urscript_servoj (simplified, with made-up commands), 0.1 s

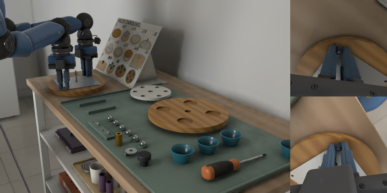R joints -51 14 83 0 -97 158, 357 131 35, 0 0 -100, -96 29 0, 14. L joints 10 7 92 0 -99 -158, 475 282 35, 0 0 -100, 53 -85 0, 14. Torso joints 818. Base. Camera 235 -1126 429, 32 88 -34, 94 -34 0
right: servoj([-0.8976, 0.2457, 1.4405, 0.0011, -1.6881, 2.7601])
right: rq_move(217)
left: servoj([0.1684, 0.1229, 1.6030, 0.0035, -1.7268, -2.7552])
left: rq_move(217)
set_torso([0.818])
set_base([0.000, 0.000, 0.0000])

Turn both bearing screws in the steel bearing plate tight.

right: servoj([-0.8976, 0.2471, 1.4374, 0.0002, -1.6870, 2.3063])
left: servoj([0.1687, 0.1230, 1.6015, 0.0037, -1.7241, -2.3018])
set_base([0.000, 0.000, -0.0001])
